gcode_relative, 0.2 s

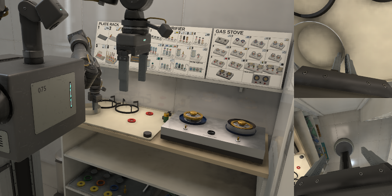R 450 -76 479, 0 0 -100, 0 -100 0, 110. L -146 702 33, 0 0 -100, 88 -48 0, 13. Base. Camera 688 -652 631, -31 90 -30, 94 34 5

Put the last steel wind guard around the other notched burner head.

T2 G91 G1 X0.0 Y-0.6 Z0.5 A0.0 B0.0 C0.0 S0.0
